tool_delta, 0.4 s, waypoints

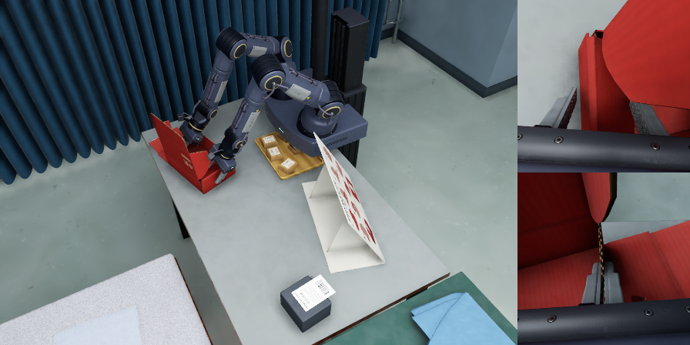R -411 1308 1410, -61 72 -34, -50 -1 87, 2. L -254 1293 1256, -49 87 3, -55 -33 77, 66. Base. Camera 2132, -4 72 69, 100 6 0

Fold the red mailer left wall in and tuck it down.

R499499502500499500498 L499497509506505503460 B500500500
